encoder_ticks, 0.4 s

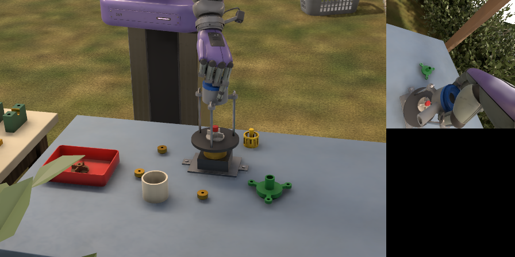R joints -40 91 69 -11 -56 3, 563 406 1007, 7 -15 -99, 80 60 -3, 29, tips 14 10 123, 15 77 123, 7 32 70, -8 28 64, -17 31 57. Torso joints 702. Base. Camera 1735 777 1561, -83 -30 -47, -33 94 -2
1589,3083,69,1920,1410,2086,29,14,10,123,15,77,123,7,32,70,-8,28,64,-17,31,57,702,0,0,2048

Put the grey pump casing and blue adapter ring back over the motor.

1587,3080,69,1914,1410,2095,15,14,34,118,18,53,119,7,32,70,-8,28,63,-16,31,58,702,0,0,2048
